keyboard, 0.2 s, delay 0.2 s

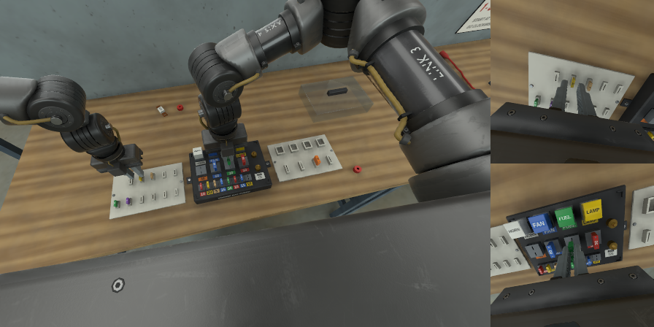R -52 511 301, 0 100 0, 97 0 23, 8. L -344 553 266, 0 100 0, 98 0 22, 19. Base. Camera 604, 0 88 48, 100 0 0

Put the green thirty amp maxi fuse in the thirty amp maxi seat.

R> x8
